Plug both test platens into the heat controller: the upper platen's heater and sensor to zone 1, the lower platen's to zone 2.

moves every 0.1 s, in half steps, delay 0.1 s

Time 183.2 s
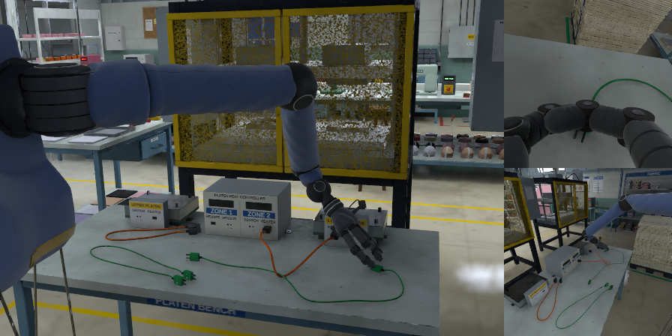C515 R587669628558564450453476415000t500480670i515475627m485528678e523538593

hold
hold
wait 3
R499494499
hold
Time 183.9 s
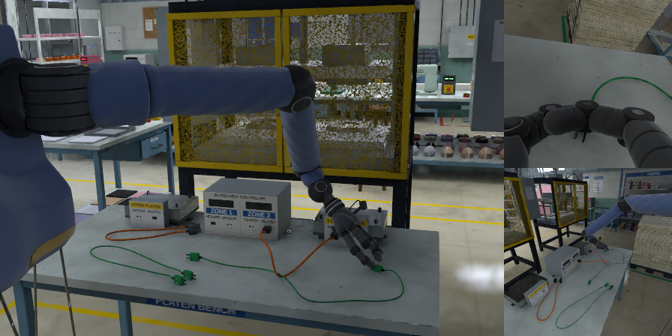C515 R587670628557564449451476416000t500482669i515475626m485528678e522539594

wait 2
R496498498501500499500
R497504500
R499506499
R499506499
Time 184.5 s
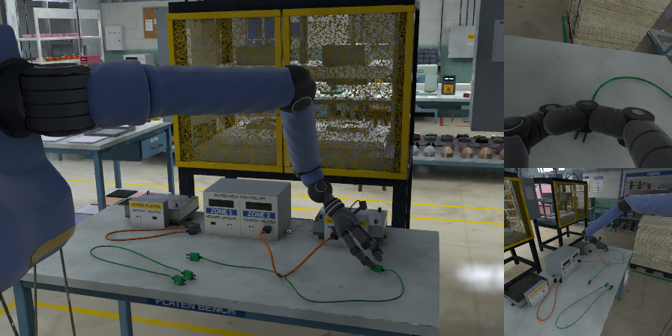C515 R587670628557564449451476416000t500482669i515475626m485528678e522540594

R496506498
R496506498
R497506497
R497506497
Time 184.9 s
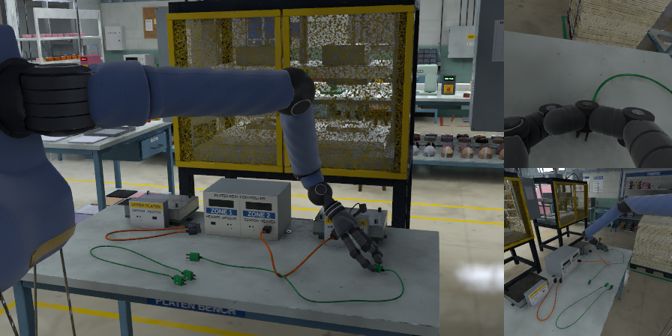C515 R587672628557564449451476416000t500482669i515475626m485528678e522541595

R496506498
R497496497t500501498
R496496498t500500499
R499496499t500500499
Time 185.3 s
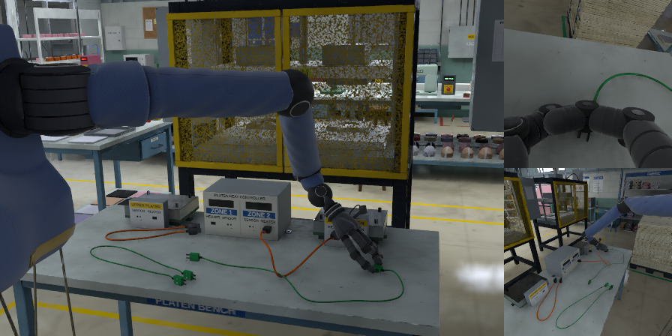C515 R587673627557564449451476416000t500482669i515475626m485528677e521542595

hold
Rt500500501
hold
R497496500500498500500
R497496503496494504500
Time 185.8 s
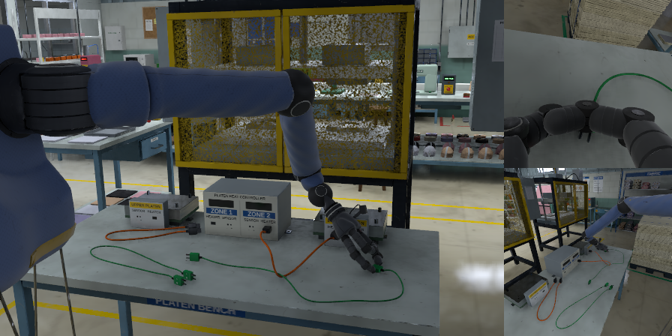C515 R587673627557564449451476416000t500482668i515475626m485528678e522542595

R498496504491490508500
R498496504488486511500
R496496501488486511500
R494496500493490507500
